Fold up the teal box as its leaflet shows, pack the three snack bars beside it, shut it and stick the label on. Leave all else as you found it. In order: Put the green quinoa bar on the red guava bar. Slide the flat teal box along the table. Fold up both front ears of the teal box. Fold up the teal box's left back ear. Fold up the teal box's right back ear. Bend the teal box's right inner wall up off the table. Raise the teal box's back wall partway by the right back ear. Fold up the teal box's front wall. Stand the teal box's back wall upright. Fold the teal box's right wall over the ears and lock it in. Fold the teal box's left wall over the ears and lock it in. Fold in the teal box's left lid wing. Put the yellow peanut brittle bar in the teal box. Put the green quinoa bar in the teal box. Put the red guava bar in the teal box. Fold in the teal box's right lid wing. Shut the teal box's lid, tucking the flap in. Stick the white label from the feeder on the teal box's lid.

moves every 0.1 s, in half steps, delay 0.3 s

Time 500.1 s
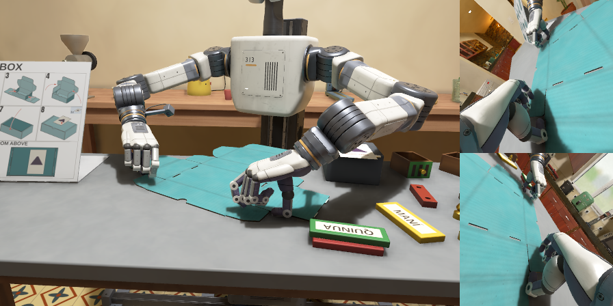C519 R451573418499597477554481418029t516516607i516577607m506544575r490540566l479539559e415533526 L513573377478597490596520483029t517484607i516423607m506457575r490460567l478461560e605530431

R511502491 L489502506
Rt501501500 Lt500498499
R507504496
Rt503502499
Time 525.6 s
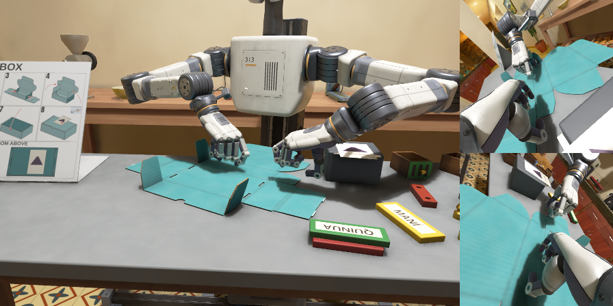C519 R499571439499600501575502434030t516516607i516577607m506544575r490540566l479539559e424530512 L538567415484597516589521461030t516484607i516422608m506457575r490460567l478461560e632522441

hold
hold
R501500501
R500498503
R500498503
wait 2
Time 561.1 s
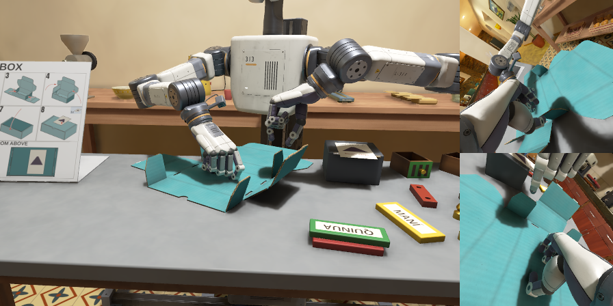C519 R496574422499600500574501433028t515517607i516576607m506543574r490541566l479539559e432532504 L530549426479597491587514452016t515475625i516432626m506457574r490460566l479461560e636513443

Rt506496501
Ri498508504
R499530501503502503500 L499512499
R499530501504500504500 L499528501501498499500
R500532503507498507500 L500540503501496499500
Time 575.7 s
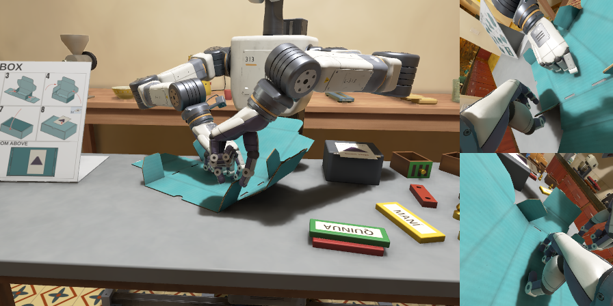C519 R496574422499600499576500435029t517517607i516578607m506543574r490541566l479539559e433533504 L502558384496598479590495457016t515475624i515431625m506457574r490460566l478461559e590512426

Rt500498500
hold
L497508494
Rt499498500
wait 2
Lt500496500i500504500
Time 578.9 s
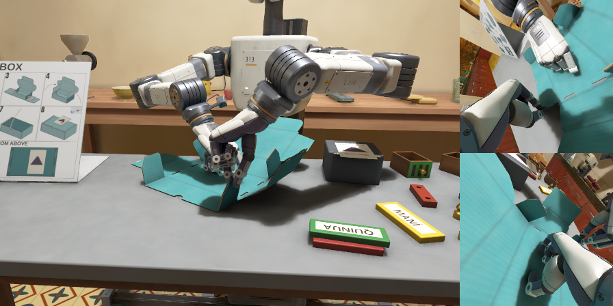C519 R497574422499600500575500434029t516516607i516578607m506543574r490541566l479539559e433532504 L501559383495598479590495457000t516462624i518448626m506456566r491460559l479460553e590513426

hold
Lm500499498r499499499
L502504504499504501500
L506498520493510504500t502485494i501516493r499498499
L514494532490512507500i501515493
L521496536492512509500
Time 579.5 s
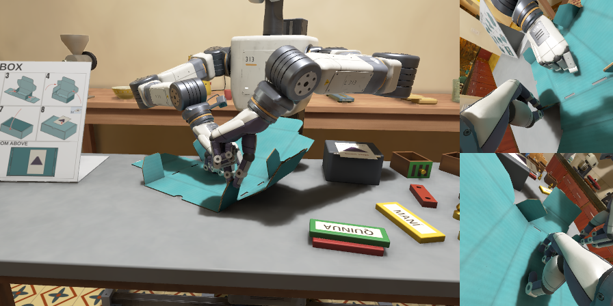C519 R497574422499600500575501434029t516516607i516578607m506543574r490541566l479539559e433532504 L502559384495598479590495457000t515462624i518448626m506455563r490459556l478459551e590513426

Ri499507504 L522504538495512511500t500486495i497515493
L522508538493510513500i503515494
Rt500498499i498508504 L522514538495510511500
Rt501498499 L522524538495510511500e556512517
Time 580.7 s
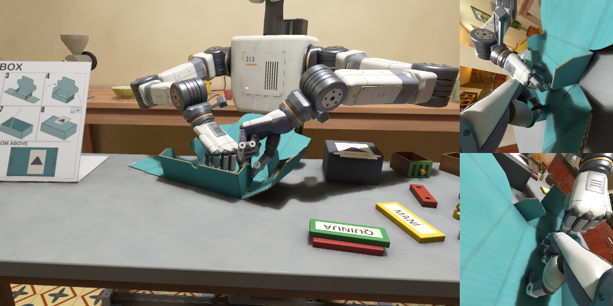C519 R497574422499600500576501435029t514516607i516578607m506543574r490541566l479539559e433532504 L511561402470589466581505442000t517459623i519447626m506455562r490457556l478459551e617518433

L500518494t501487495i502521490m500500501
Rt504498500 L501522496503500500500t503477490i506531484r500500501
Ri497508505 L503528500500498503500t505472486i508536479
Rt504497500 L506532503500498503500r500499500
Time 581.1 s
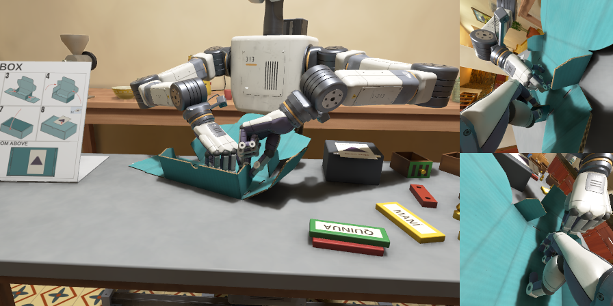C519 R497574422499600500576501435029t515516607i516578607m506543574r490541566l479539559e433532504 L511561402469589467581506441000t516459623i516447626m506455562r490457556l478459551e617519433

L507534504500498503500
Rt505497500i497509505 L507534501500498503500i508536478
L506532503500498503500
Ri496509505
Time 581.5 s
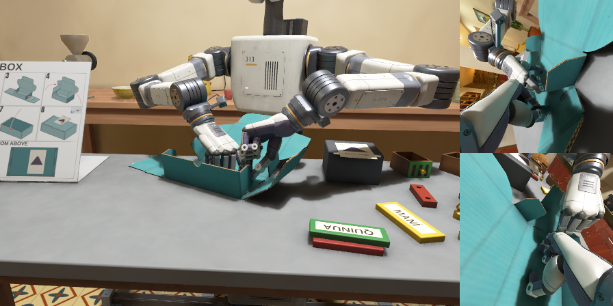C519 R497574422499600500576501435029t515516607i516578607m506543574r490541566l479539559e433532504 L512563404467588465581507442000t516458623i516447626m506455563r490457556l478459551e620520434

hold
Lt505473486i508535479
Ri497507505
hold
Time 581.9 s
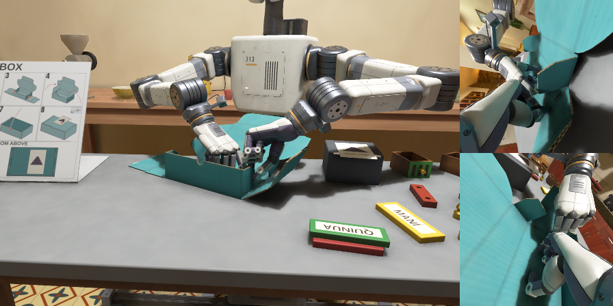C519 R497574422499600500576501435030t517516607i516579607m506543574r490541566l479539559e433532504 L513565405465586463581508443000t515458623i516447626m506455563r490457556l478459551e623521436

L500522494504500498500
Rt500498500i497505505 L500524494
L501526496
Rt499498500 L501526496504502498500
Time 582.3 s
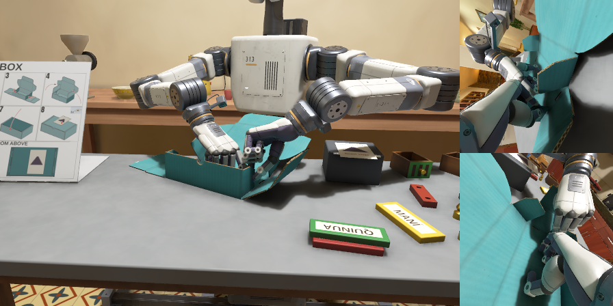C519 R497574422499600500576501435031t518516607i516580607m506543574r490541566l479539559e433532504 L513565405465586463581508443000t515458623i516447626m506455563r490457556l478459551e623521436

Ri497505505 L501528496
Rt498498500i497504505 L500530497503502497500
L500532497t505471485m500500499
Rt498498500
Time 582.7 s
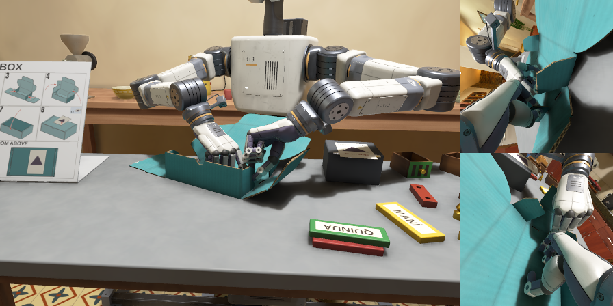C519 R497574422499600500576500435031t518516607i516580607m506543574r490541566l479539559e433532504 L513565405463585463581510442000t515458623i516447626m506455563r490457556l478459551e623521436

Rt497499500i497504505
hold
Rt497499500i498503505
R492542500t497499500
R493522504
R494496506e494482500
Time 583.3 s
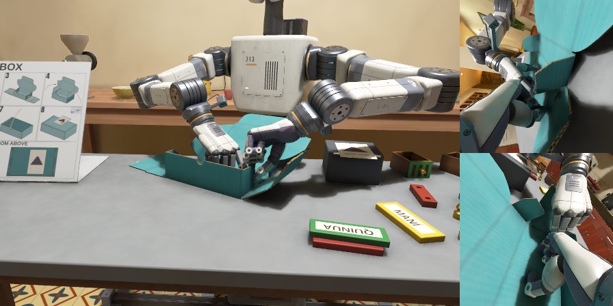C519 R497574422499600499575500434031t517515607i516579608m506543574r490541566l479539559e433533504 L513565405463585462581510442000t514457622i516447626m506455562r490457556l478459551e624522436

R492468512504500504500t500501500i498501504e486470503
R489442517500502503500t501501500i499499501e478464509
R479416522493504502500i501496497e466456518
R471408528490506502500t501501500i501496496
R464404529489506500500i501497496
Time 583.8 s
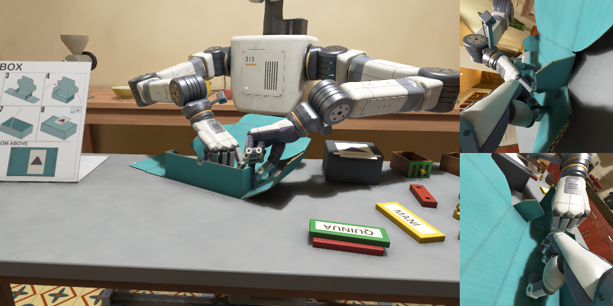C519 R496569424498600501575502434032t514515607i515582613m506543574r490541566l479539559e430528505 L513565405463585463581510442000t515457622i516446626m506455562r490457556l478459551e624521436

R463408531489506500500
R475438520
R489476506499502501500
hold
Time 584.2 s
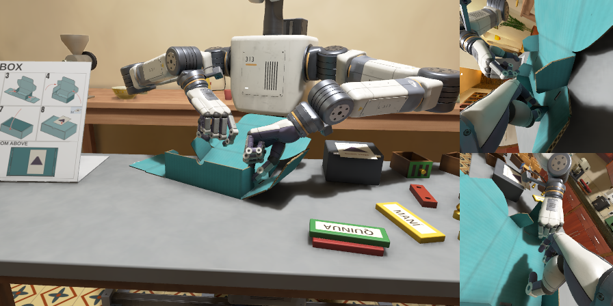C519 R491552430497600494573498431029t516516607i516578609m506543574r490541566l479539559e424521510 L513565405463585463581510442000t515457622i516446626m506455562r490457556l478459551e624521436

hold
R500504494501500499500
Ri500501501
Rt501497506i499505508
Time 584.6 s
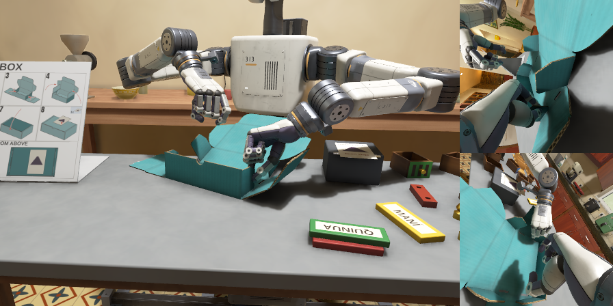C519 R488544433496599491571497430029t516516607i516578608m506543574r490541566l479539559e420518513 L513565405463585463581510442000t515457622i516446626m506455562r490457556l478459551e624521436

Rt503488514i498515515
Rt501479515i499523514
Rt499476510i501518508
Rt499484503
Rt499491500i501504500
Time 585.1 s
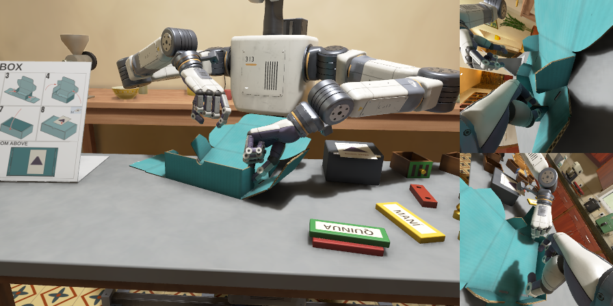C519 R488544433496600491571496430036t517513614i515584617m506543574r490541566l479539559e420518513 L513565405463585462581510442000t515457622i516446626m506455562r490457556l478459551e624521436

Rt499497499i500503499
hold
R497504497500500500500t499513501i500493501
R493506504t500516502i500488501
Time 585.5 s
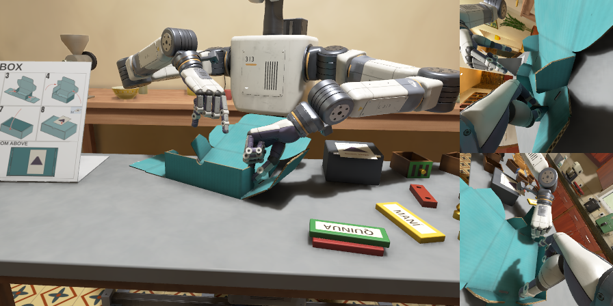C519 R488544433496600491571496430071t516488623i515604624m506543574r490541566l479539559e420518513 L513565405463585462581510442000t515457622i516446626m506455562r490457556l478459551e624521436

R488506513497500500500t500514501i500489500
R486506517
R486506517496500499500t500503498i500492499
R488506516t500510500i500488500
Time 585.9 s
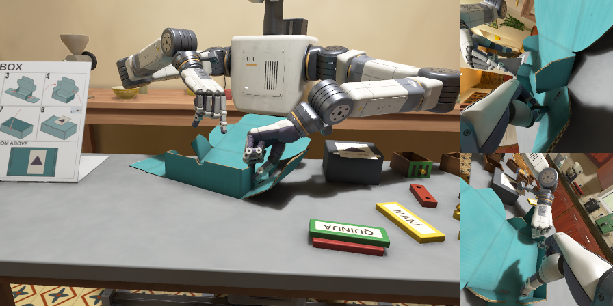C519 R487544433496600491571496430058t515497625i515596627m506543574r490541566l479539559e420518513 L513565405463585462581510442000t515457622i516446626m506455562r490457556l478459551e624521436

R488506516497502500500t500512500i500488500
R488506516497500500500t500512500i500488500
R488508516497500500500t500510500i500489500
R486508514497500500500t500509500i500495500
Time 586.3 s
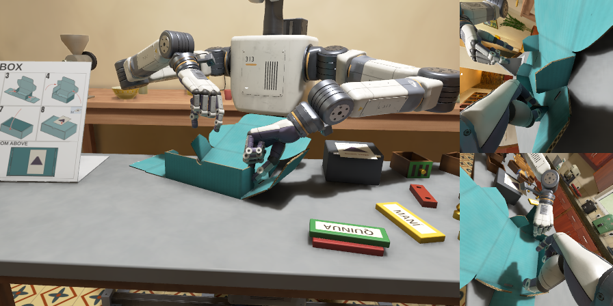C519 R485544438497599488571494430042t515507624i515584625m506543574r490541566l479539559e416519518 L513565405463585462581510442000t515457622i516446626m506455562r490457556l478459551e624521436

R488506516497500500500t500507500i500495500
R488506516497500500500t500502499i500495499m500500499
R488506516497500500500t499500500i500499500m500501500
R485506516497500500500t500503499i500497499m500500499
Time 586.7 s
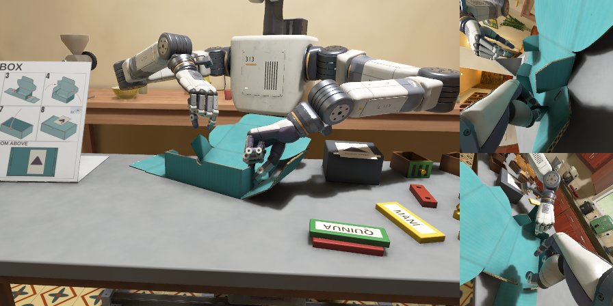C519 R483545442496599485571492430022t515520625i515571626m506543574r490541566l479539559e414520523 L513565405463585462581510442000t515457622i516446626m506455562r490457556l478459551e624521436

R486506514497500500500t500499500i500501500m500500501
R488506516497500500500t500503500i500497500
R488506516497500500500t501507499i501493499m500500498r500500498l500500498
R486506517497500500500t500500501i499501500m500500499r499500500l501500500
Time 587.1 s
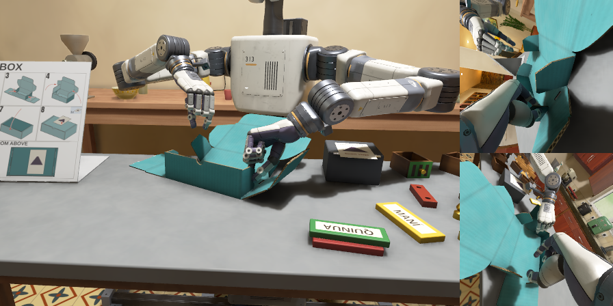C519 R480546446496598482571490430018t515523624i516568625m506544574r490541566l479539559e411521528 L513565405463585462581510442000t515457622i516446626m506455562r490457556l478459551e624521436

R489506514499500499500t500499500m500500501e488496527
R492506506499500499500i499505501m500500502r500500501l500500501
Rt500499500
hold
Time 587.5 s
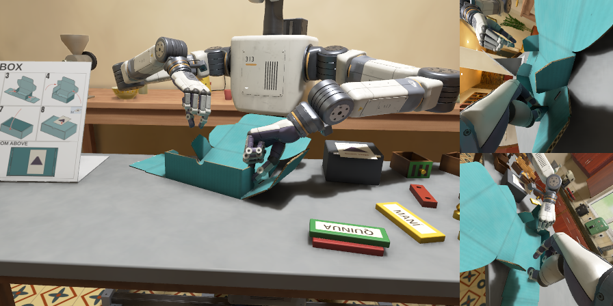C519 R478546450496598480571489431010t516528624i516564624m506544573r490541565l479539558e408522534 L513565405463585462581510442000t515457622i516446626m506455562r490457556l478459551e624521436

R500502494
hold
hold
hold
hold
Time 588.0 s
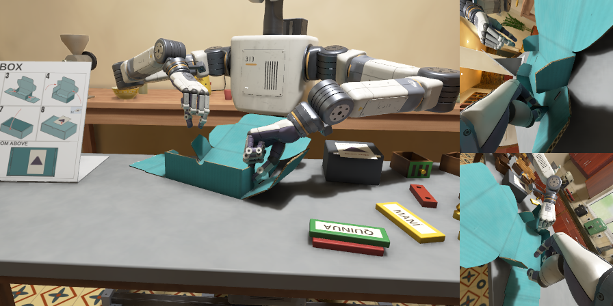C519 R477546451496598479571488431016t515525624i515569625m506544575r490541566l479539559e408522536 L513565405463585462581510442000t514457622i516446626m506455562r490457556l478459551e624521436

hold
R498504493
R496506490
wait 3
R504532496
R510558496
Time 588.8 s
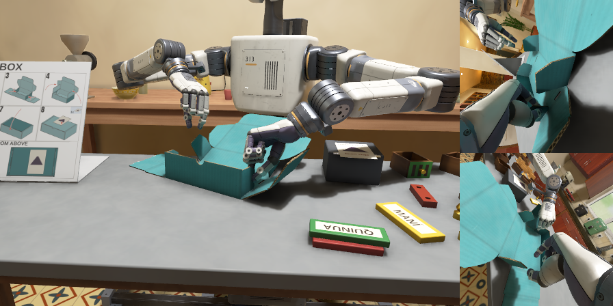C519 R477547451496598479571488431016t515525624i515569625m506544575r490541566l479539559e408522536 L513565405463585462581510442000t515457622i516446626m506455562r490457556l478459551e624521436

R507566496
R501550496500502500500
R498530496
hold
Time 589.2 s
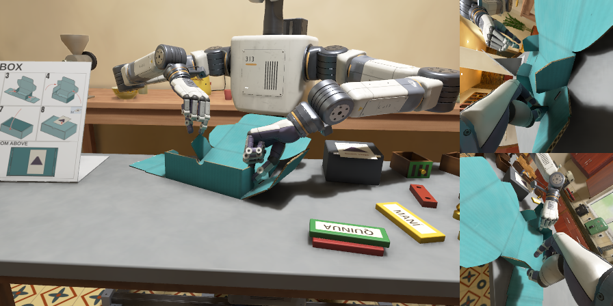C519 R478552451496598479571488431016t515525624i515569625m506544575r490541566l479539559e408525536 L513565405463585462581510442000t514457622i516446626m506455562r490457556l478459551e624521436

hold
hold
Rt500505500i500495500
hold
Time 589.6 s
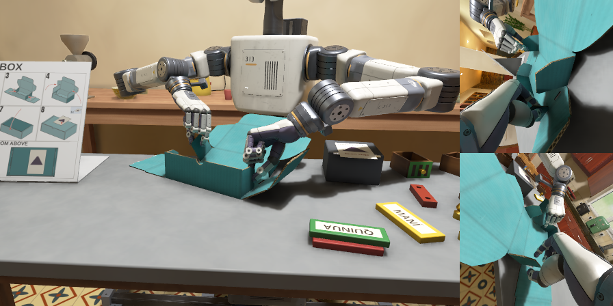C519 R478559451496598479570487430016t515525624i515569625m506544575r490541566l479539559e408528537 L513565405463585462581510442000t514457622i516446626m506455562r490457556l478459551e624521436

Rt500505500i500494500
Rt500504500i500494500
Rt500504500i501494500
Rt500504500i501494500
Rt500504500i501494500
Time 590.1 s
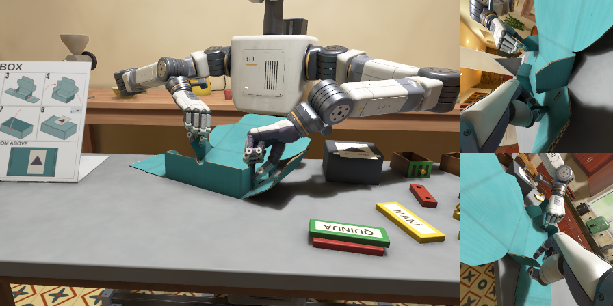C519 R478559451496598479570487430009t515530624i515564626m506543575r490541566l479539559e408528537 L513565405463585462581510442000t514457622i516446626m506455562r490457556l478459551e624521436

Rt499504500i500494500
Rt499504500i500494500
Rt500504500i501495499
Rt500505500
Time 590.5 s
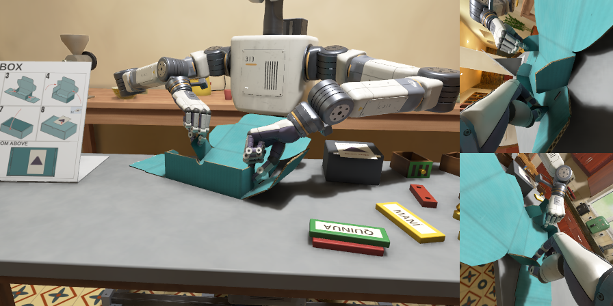C519 R478558451496598479570487430001t515534624i516557626m506544575r490541566l479539559e408528537 L513565405463585462581510442000t514457622i516446626m506455562r490457556l478459551e624521436

Rt501504499i501495499
Rt501513495i501490496m500500497r500500498l500500498
Rt503520492i503483493r500500497l501500497
Rt503520491i504480491m500500497
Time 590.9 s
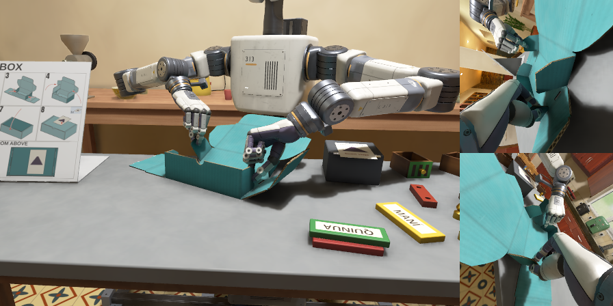C519 R478558451496598479570487430000t515536625i517551625m506544575r490541566l479539559e408528537 L513565405463585462581510442000t514457622i516446626m506455562r490457556l478459551e624521436

Ri504479491m500500497r500500497l501501497
Rt502519492m500500497r500500497
Ri504480491m500500497l500500498
Rm500500497r500500497l500500498
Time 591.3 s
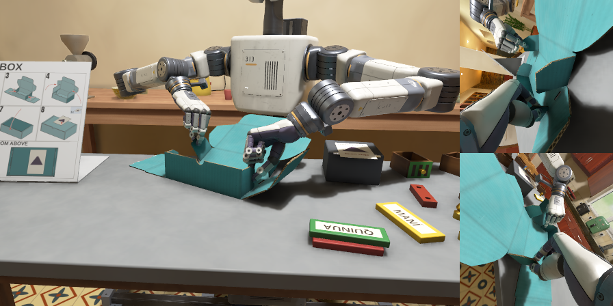C519 R478559451496598479570487430000t515539624i517551626m506544572r490540563l479539557e408528537 L513565405463585462581510442000t514457622i516446626m506455562r490457556l478459551e624521436

hold
Rm500500497r500501497l500501498
hold
R496508493499504499500m500500497r500501498l500501498
R496512490497506497500
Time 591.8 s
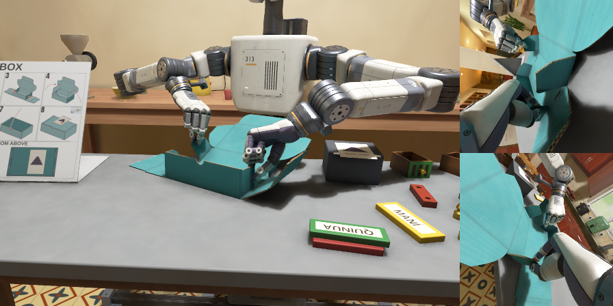C519 R478559451496598479570487430000t515538624i517550625m506544567r490541559l479540553e408528537 L513565405463585462581510442000t514457622i516446626m506455562r490457556l478459551e624521436

R494512486496506496500
R491514480494504497500t503520492m500501499r499501499l500501499
R487518476494502497500
R485520478491500497500
R491518483
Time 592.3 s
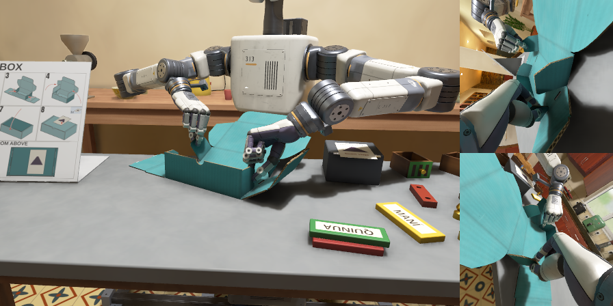C519 R478559450497597476568484428000t515538624i517550625m506544564r490541557l478541551e408529538 L513565405463585462581510442000t514457622i516446626m506455562r490457556l478459551e624521436

R496516490
hold
hold
R491522483
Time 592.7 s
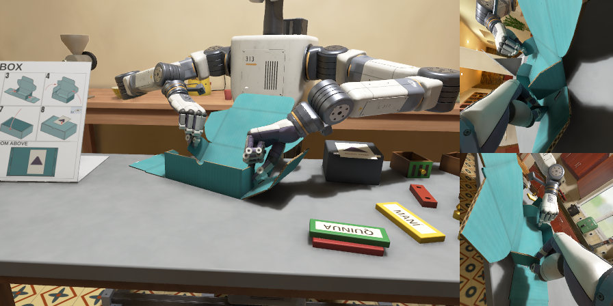C519 R476559447499596470567479429000t514538624i517550625m506545563r490542556l478542551e408531540 L513565405463585462581510442000t514457622i516446626m506455562r490457556l478459551e624521436

R488530472
R486538468500500497500
R488542469501500493500
R488544472505498486500
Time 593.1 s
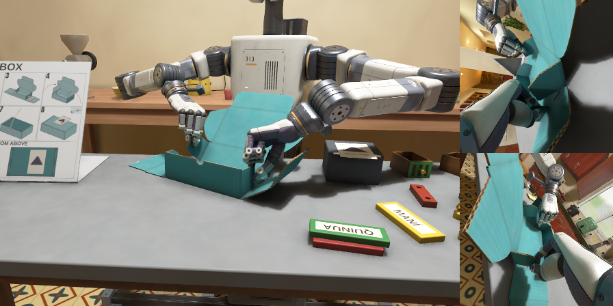C519 R476560446499595470567479429000t514539624i517550625m506545563r490542556l478542551e408531539 L513565405463585462581510442000t514457622i516446626m506455562r490457556l478459551e624521436

R491544475508496483500
R494536483507496487500
hold
hold
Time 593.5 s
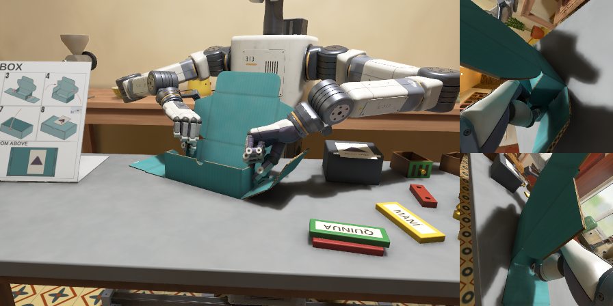C519 R474564441504596471566475429000t514539623i517551625m506545563r490542556l478542551e410533538 L513565405463585462581510442000t514457622i516446626m506455562r490457556l478459551e624521436

hold
Rt505519493r500501500
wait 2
R498522496510498490500t506524489i505474487
R498524493519496477500t506526488i505473486
R497526492523494470500
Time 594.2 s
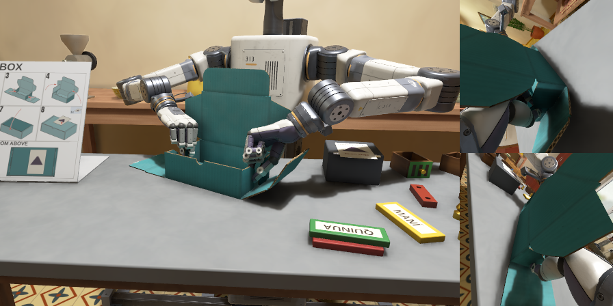C519 R473566439511596474566473430000t514540623i517551625m506545563r490543556l478542551e410535537 L513565405463585462581510442000t514457622i516446626m506455562r490457556l478459551e624521436

R497524494522494471500i505472486e510516490
R498524496512496481500
R498522496505498491500
R498524496504500496500t509526488
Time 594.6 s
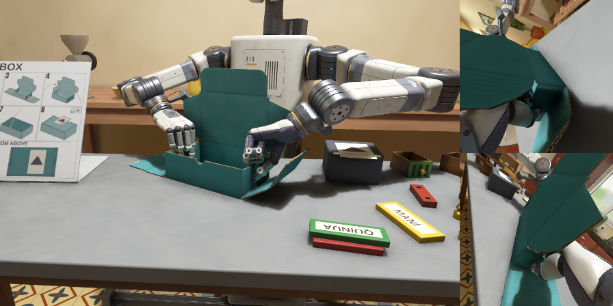C519 R474567439524596484564472428000t513540623i517551625m506545563r490543556l478542551e412536536 L513565405463585463581510442000t514457622i516446626m506455562r490457556l478459551e624521436

hold
hold
hold
hold
